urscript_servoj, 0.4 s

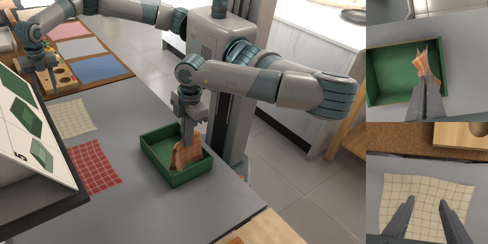R joints 105 31 -107 72 106 -85 -48, 728 -240 873, -1 1 -100, -100 6 1, 50. L joints 135 65 -123 130 109 -86 60, 429 344 923, 0 0 -100, -1 100 0, 3. Torso joints 549. Base. Camera 826 875 1549, -45 -63 -64, -83 55 4
servoj([1.8330, 0.5331, -1.8718, 1.2609, 1.8440, -1.4828, -0.8302]) # right
rq_move(156) # right
servoj([2.3582, 1.1379, -2.1391, 2.2748, 1.9100, -1.5019, 1.0394]) # left
rq_move(248) # left
set_torso([0.549])
set_base([0.000, 0.000, 0.0000])

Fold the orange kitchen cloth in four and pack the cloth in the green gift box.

servoj([2.2781, 1.0417, -2.1658, 2.3317, 1.8055, -1.4538, 1.1698]) # left
rq_move(255) # left
set_base([0.000, 0.000, -0.0002])
